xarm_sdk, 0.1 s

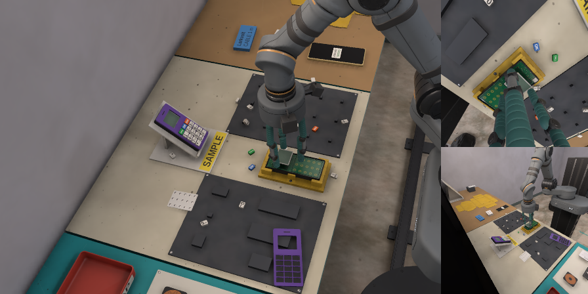R 457 -64 835, -9 0 -100, 100 -1 -9, 52. Camera 265 735 1830, 27 -59 -76, -94 -34 -7
arm.set_servo_cartesian([456.9, -64.0, 834.9, -174.8, -0.1, 89.4])
arm.set_gripper_position(344)

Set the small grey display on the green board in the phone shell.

arm.set_servo_cartesian([458.4, -62.3, 831.9, -178.3, -1.0, 89.4])
arm.set_gripper_position(325)
